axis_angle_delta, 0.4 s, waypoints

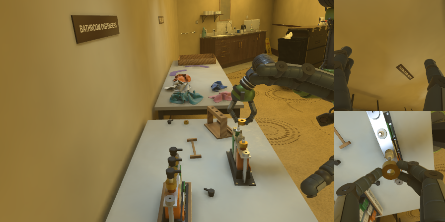R 426 -140 239, 0 0 -100, -97 25 0, 24, tips 0 -20 144, 12 21 146, -12 21 146. L 511 495 521, 96 28 -8, -25 64 -73, 126, tips 0 75 145, 12 -74 147, -12 -74 147. Base. Camera 626 766 653, 11 -92 -37, -99 -10 -7

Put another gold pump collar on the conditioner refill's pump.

right position: -0.1 -0.4 -2.2; rotation: -0.06 -0.10 -0.99 0.5; gripper: 0.9; thumb: 0.0 1.1 -0.4; index: 0.0 -1.0 -0.3; middle: 0.0 -0.9 -0.3
left position: 0.0 0.0 0.0; rotation: 0.35 0.93 0.10 0.2
base: 0.0 0.0 0.0
